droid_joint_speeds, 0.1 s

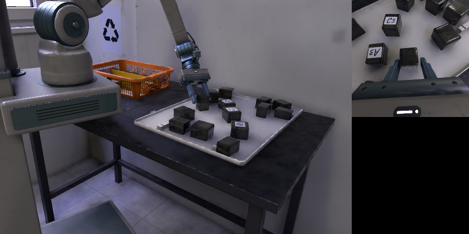R joints -18 53 -14 107 -43 48 -32, 503 -96 40, -16 -69 -71, -97 23 0, 48. Torso joints 521. Base. Camera -158 -853 379, 54 75 -38, 82 -58 3

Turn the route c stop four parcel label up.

[0.00, 0.00, 0.00, -0.01, 0.00, 0.01, 0.00, 0.68, 0.000, 0.000, 0.000, 0.00]
